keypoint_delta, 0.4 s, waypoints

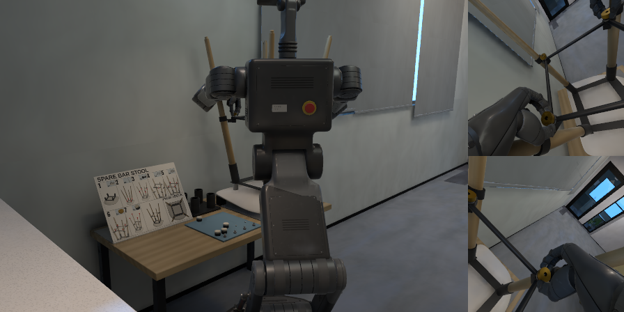R 344 219 2109, 3 100 0, 58 -2 82, 22, tips 15 29 124, 24 65 125, 7 66 125, -9 40 61, -21 39 55. L 0 220 2118, -4 100 -1, -49 -2 -87, 22, tips 16 -28 124, 24 -66 125, 6 -65 125, -10 -40 62, -21 -40 56. Base. Camera 1266, 0 21 98, 100 0 0

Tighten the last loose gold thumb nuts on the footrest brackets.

R498500499515499489491499511t499498500i500503500m500503500r500500501l500500501 L500500500514500491487499510t500502500i499498500m500498500r500500501l500500501 B500500500
